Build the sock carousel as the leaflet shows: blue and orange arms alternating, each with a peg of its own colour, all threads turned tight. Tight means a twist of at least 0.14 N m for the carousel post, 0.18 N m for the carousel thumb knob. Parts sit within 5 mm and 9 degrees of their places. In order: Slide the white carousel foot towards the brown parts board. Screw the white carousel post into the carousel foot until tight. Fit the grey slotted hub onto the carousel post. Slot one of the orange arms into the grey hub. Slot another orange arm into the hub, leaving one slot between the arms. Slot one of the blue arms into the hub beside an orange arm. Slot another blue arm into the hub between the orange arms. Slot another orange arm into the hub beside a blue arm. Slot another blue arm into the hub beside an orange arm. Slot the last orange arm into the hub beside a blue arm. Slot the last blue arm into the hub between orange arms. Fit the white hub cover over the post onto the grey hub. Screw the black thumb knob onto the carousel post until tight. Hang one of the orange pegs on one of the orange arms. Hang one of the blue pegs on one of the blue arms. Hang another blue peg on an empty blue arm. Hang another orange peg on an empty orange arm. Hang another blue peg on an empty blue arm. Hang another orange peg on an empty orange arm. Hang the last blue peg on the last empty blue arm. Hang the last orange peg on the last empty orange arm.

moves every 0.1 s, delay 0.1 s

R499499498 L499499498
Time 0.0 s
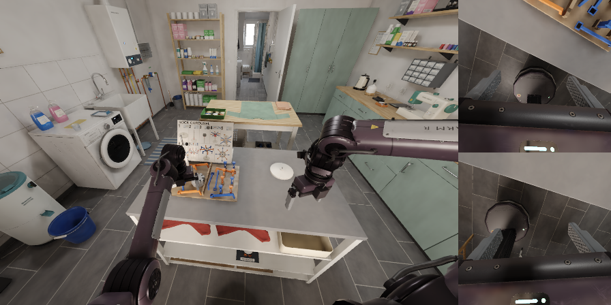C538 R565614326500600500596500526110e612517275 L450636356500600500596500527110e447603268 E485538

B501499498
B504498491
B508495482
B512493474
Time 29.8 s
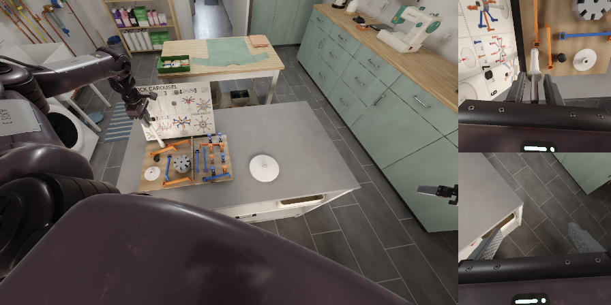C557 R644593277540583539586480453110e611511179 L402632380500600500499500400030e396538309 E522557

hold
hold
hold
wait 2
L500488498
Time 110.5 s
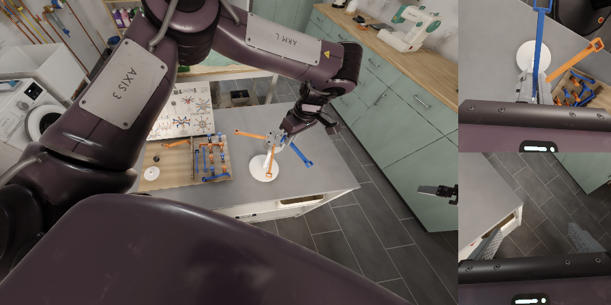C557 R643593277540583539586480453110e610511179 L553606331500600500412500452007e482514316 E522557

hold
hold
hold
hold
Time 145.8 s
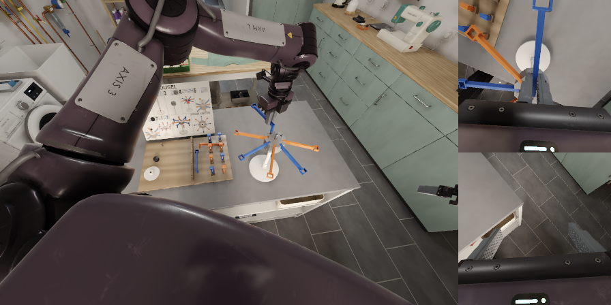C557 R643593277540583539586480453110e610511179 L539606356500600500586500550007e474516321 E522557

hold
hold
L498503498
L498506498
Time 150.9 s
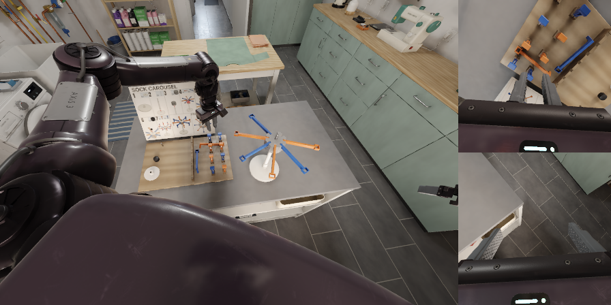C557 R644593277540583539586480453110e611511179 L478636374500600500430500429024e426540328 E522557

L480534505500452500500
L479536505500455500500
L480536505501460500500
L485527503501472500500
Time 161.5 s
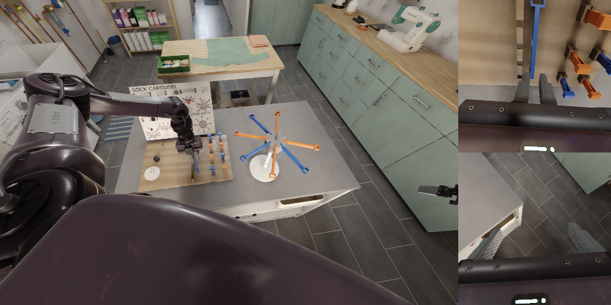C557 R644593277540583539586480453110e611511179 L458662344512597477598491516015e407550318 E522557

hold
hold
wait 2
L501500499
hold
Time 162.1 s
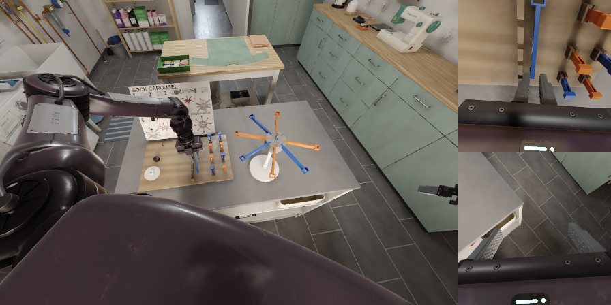C557 R644593277540583539586480453110e611511179 L458662344512597477598491516015e407549318 E522557

hold
hold
L500498495503500502509
L500496490507501505500
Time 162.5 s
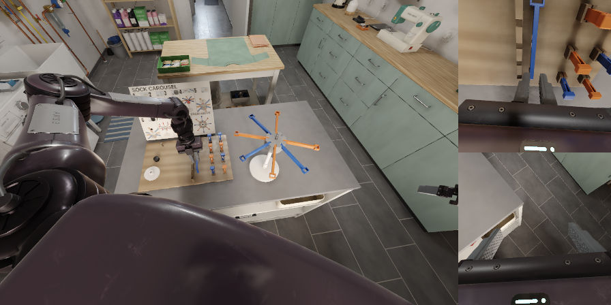C557 R644593277540583539586480453110e611511179 L458662343511597479599492515015e406549318 E522557

L500494486512501509500
L500493485515501511500e495502496
L501494488512501508500
L501496492507501505500
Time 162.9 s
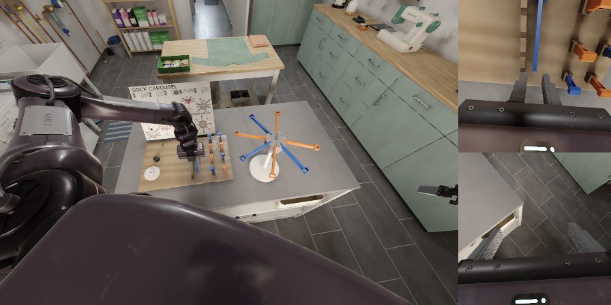C557 R644593277540583539586480453110e611511179 L459660338498600497599503513024e403549316 E522557

L500498496503500502500
hold
L499500499500500500500
L499500499
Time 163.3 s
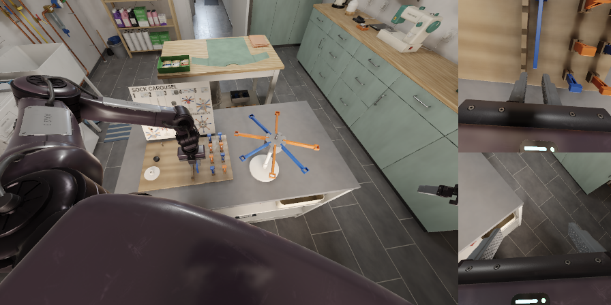C557 R644593277540583539586480453110e611511179 L459659337496600500599504513024e403549316 E522557

L499501499
L498507499500500498500
L498514499500499496500
L498519500
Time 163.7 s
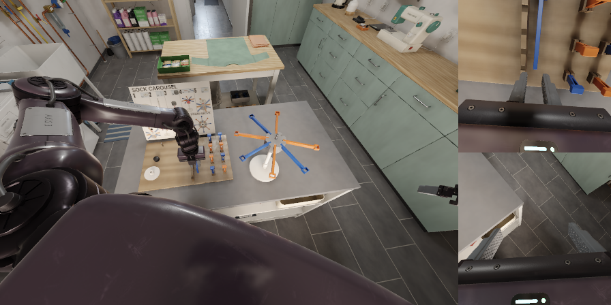C557 R644593277540583539586480453110e611511179 L459662337497600500599503513024e403550316 E522557

L499521500500500498500
L500516499
L500509499500500500476
L500504499
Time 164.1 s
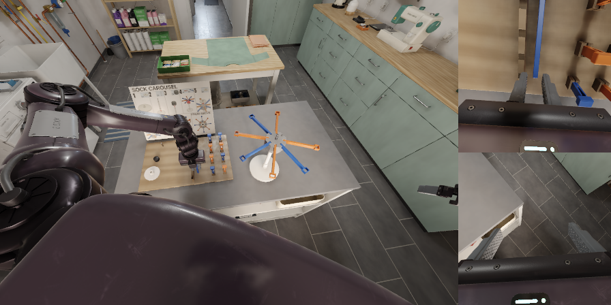C557 R644593277540583539586480453110e611511179 L459669337500600500599500514024e404553316 E522557

hold
hold
hold
hold
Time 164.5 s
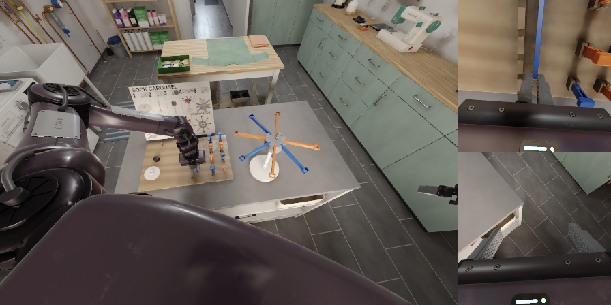C557 R644593277540583539586480453110e611511179 L459670337500600500599500514007e405554316 E522557

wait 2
L503499500
L507498500
L508499500
L507500501500500499517
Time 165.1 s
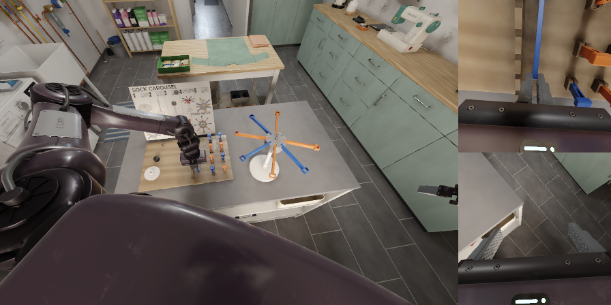C557 R644593277540583539586480453110e611511179 L461670337500600500599500514007e406554318 E522557

L504500500
L501500499
hold
hold
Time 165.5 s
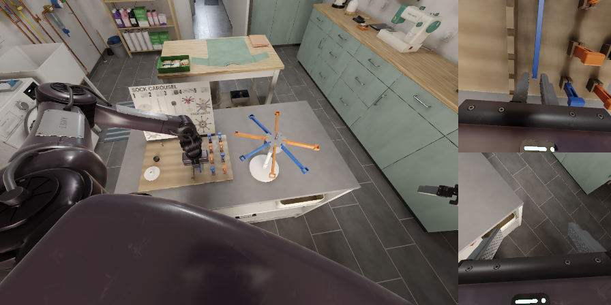C557 R644593277540583539586480453110e611511179 L462670338500600500599500514024e407554318 E522557

hold
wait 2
L498501508
L497504515
L497505516
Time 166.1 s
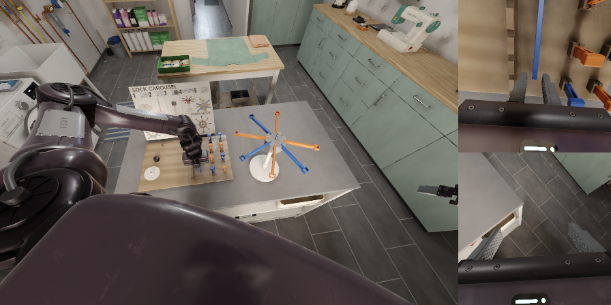C557 R644593277540583539586480453110e611511179 L462670339500600500599500514024e407555318 E522557

L497505512e508500505
L498503506
hold
hold
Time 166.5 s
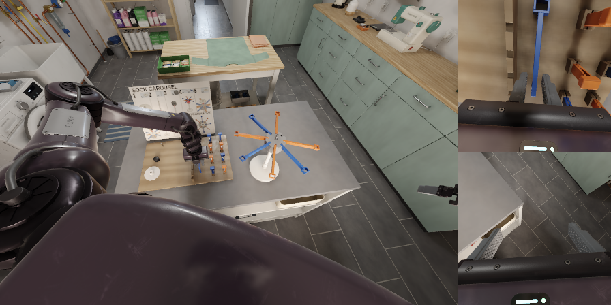C557 R644593277540583539586480453110e611511179 L461673345500600499599500514024e410555319 E522557

L499499499500500500476
L499500500
hold
hold
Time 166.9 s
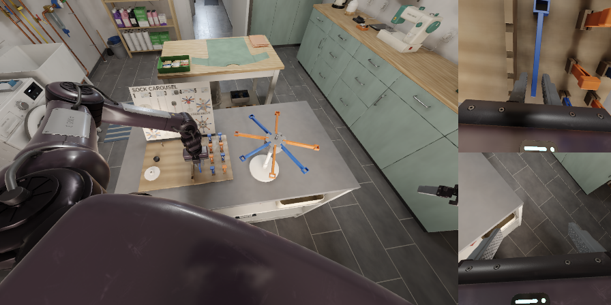C557 R644593277540583539586480453110e611511179 L461673345500600499599500514024e410555320 E522557

hold
hold
hold
hold
L500490499
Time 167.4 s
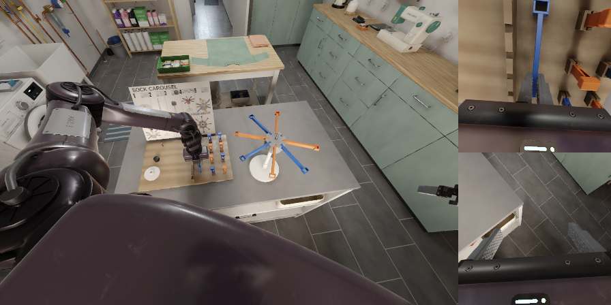C557 R644593277540583539586480453110e611511179 L461673345500600499599500514007e410555320 E522557

L502478500501501500500
L507462505501505499500
L513449509501509499500
L518442512501511499500e501475503
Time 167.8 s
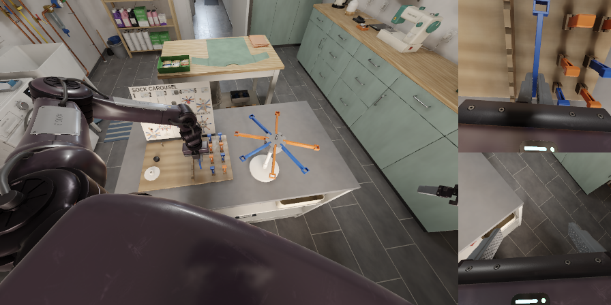C557 R644593277540583539586480453110e611511179 L465657347502600501600498507007e407549318 E522557

L521440514501513498500
L524441514502515498500
L525442514502516498500
L528443514503517498500e516477508
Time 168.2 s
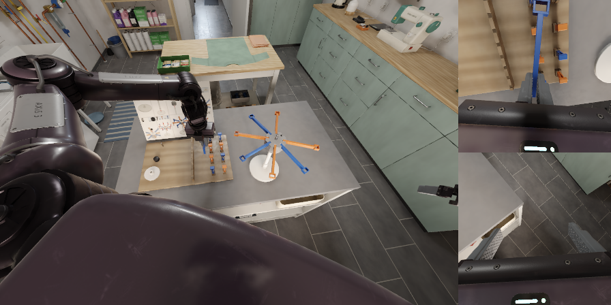C557 R644593277540583539586480453110e611511179 L475631354505600503599495484007e409539320 E522557

L531445513503518497500e521469508
L536450511503519497500e528463508
L541455509504518498500e532467508
L546463505504517498500e535477509
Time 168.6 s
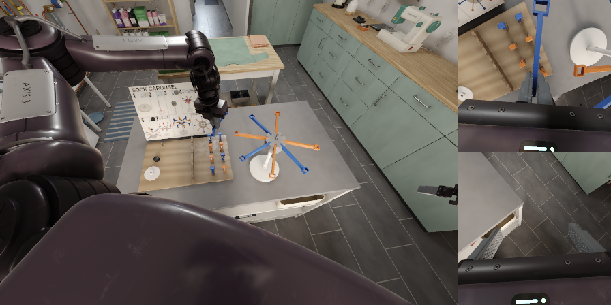C557 R644593277540583539586480453110e611511179 L489611358510599505591493460007e416528322 E522557

L549474501504517498500e537485509
L555484498504517498500e542489509
L560491495504517498500e547493508
L562498492504516498500e550497506
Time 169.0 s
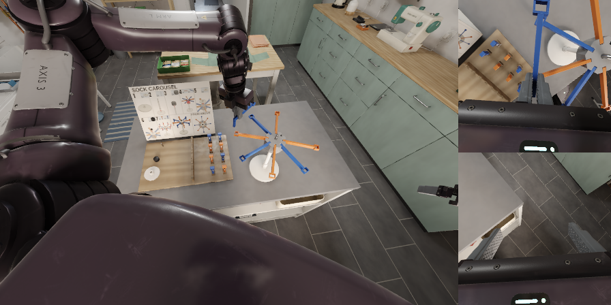C557 R644593277540583539586480453110e611511179 L512601359514599508578494437007e432520326 E522557

L562503490505516498500e552501504
L562507489505515498500e553504501
L559509488504512498500e553506497
L552508489503510498500e549505493
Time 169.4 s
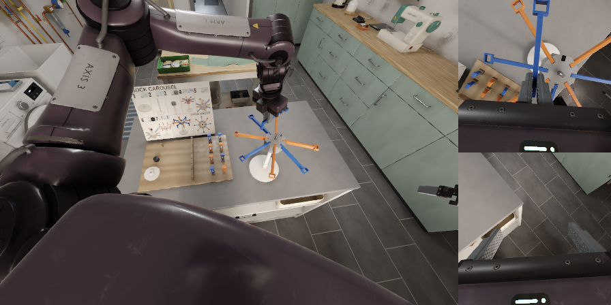C557 R643593277540583539586480453110e610511179 L544604354518598511559498419007e460520327 E522557

L542506491503507499500e541510493
L528504494502504499500
L515503496501502499500
L505500498
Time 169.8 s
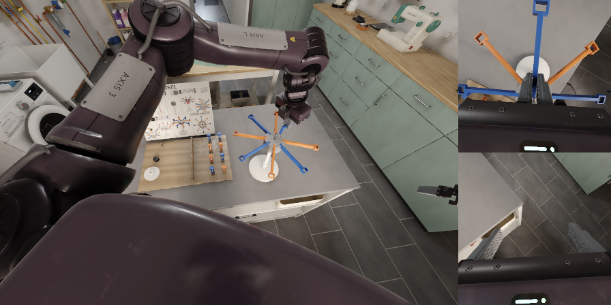C557 R643593277540583539586480453110e610511179 L558606351520597512553500415007e471523325 E522557

hold
hold
hold
hold
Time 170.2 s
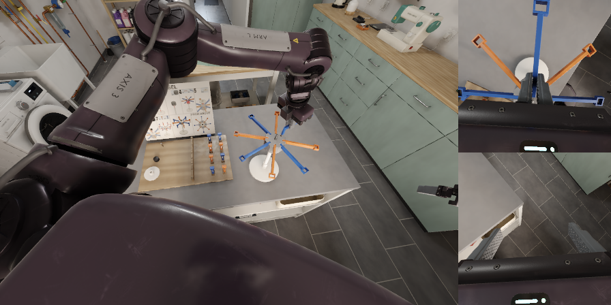C557 R643593277540583539586480453110e610511179 L559606351520597512552500415007e473523324 E522557

hold
hold
L497500499
hold
hold
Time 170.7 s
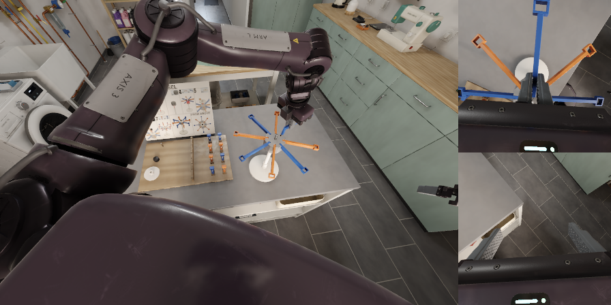C557 R643593277540583539586480453110e610511179 L559606351520597512553500415007e473523324 E522557

L498499499
hold
L498501500
L498505500500499500500
L498508500
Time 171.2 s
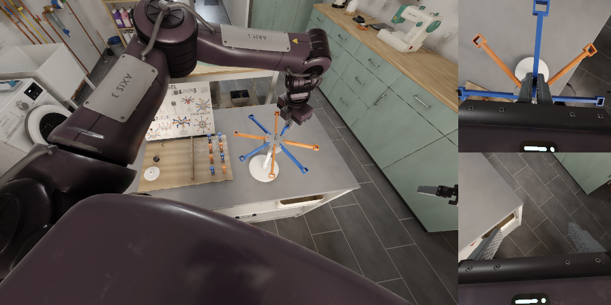C557 R643593277540583539586480453110e610511179 L559606351520597512553500415007e473523324 E522557

L498509500
L498507499
L498503499
hold
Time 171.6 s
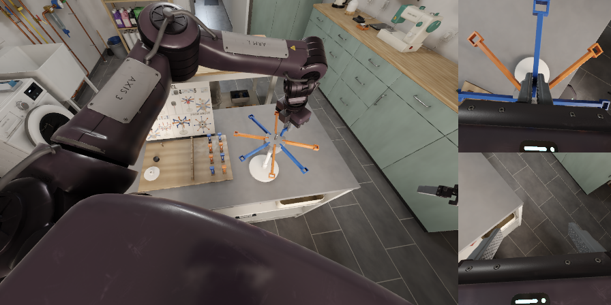C557 R643593277540583539586480453110e610511179 L558610351520597512553500415007e473526325 E522557

hold
L498503499
L497507499
L498510499
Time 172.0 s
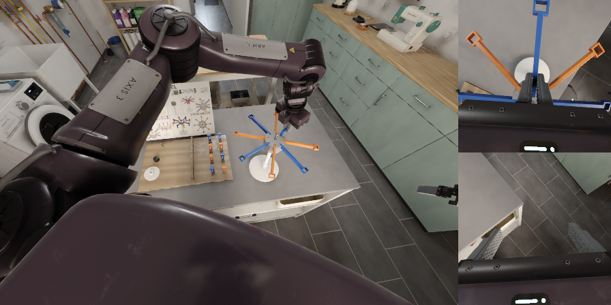C557 R643593277540583539586480453110e610511179 L558612351520597512553500415007e473526325 E522557

L498512499
L498512499
L499511499
L499508499
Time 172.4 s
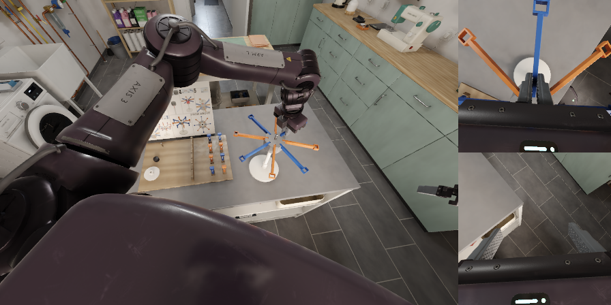C557 R643593277540583539586480453110e610511179 L558618351520597512553500415007e474530325 E522557

L498505499
L498503499
hold
hold
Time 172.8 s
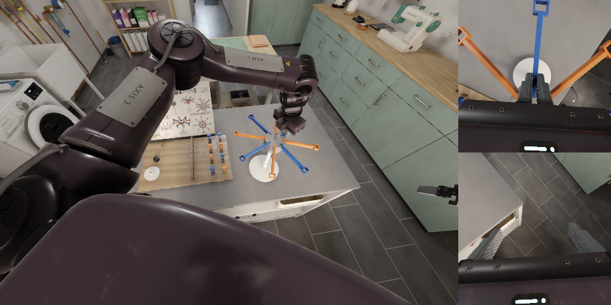C557 R643593277540583539586480453110e610511179 L558619351520597512553500415007e474531326 E522557

hold
L498500499500500500513
hold
hold
hold
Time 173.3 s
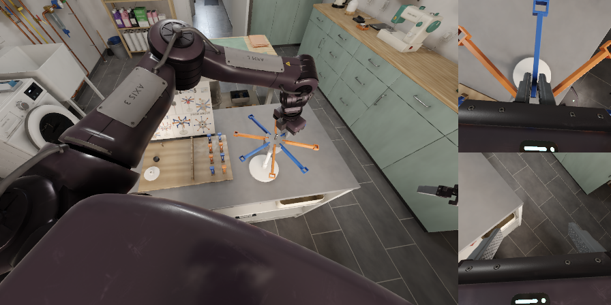C557 R643593277540583539586480453110e610511179 L558620351520597512553500415019e474531326 E522557

hold
L498491498
L498481497500500500522
L492470491e493481498
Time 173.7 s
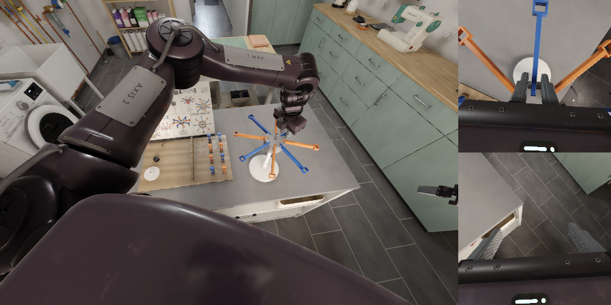C557 R643593277540583539586480453110e610511179 L558617351520597512553500415027e474530325 E522557

L483462484
L469465480499500501500
L457474478499500502500
L446485479499500502500
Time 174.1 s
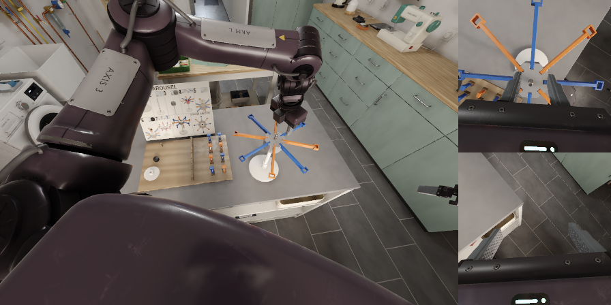C557 R643593277540583539586480453110e610511179 L546602343519598512553500415042e460520327 E522557

L438494481498501502500e448494502
L434503483498501502500
L433509485498500503500e444504496
L433515488498500503500e447499489
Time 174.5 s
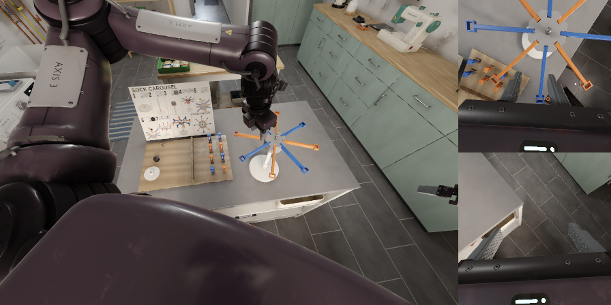C557 R643593277540583539586480453110e611511179 L522601336517598510553500415042e441519327 E522557

L434518490498501503500e447502486
L435521491498501503500e447511484
L435523492498501503500
L436525494499501503500
